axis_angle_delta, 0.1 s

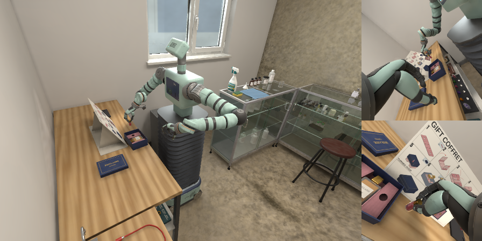R 382 -123 130, 5 0 -100, 100 -7 5, 8, tips 13 29 104, 18 51 105, 3 48 104. L 277 309 232, 11 -32 -94, -31 89 -34, 33, tips 12 0 104, 16 -27 85, 1 -64 103. Base. Camera 712 1080 864, -48 -71 -51, -84 53 5

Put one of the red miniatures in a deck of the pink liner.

right position: 0.0 5.2 0.1; rotation: 0.13 0.00 0.99 2.0; gripper: 0.0; thumb: 0.2 0.9 -0.3; index: -0.1 -0.8 -0.3; middle: 0.0 -0.1 0.0
left position: 0.0 0.0 0.0; gripper: 3.3; thumb: 0.0 0.0 0.0; index: 0.0 0.0 0.0; middle: 0.0 0.1 0.0
base: 0.0 0.0 0.0
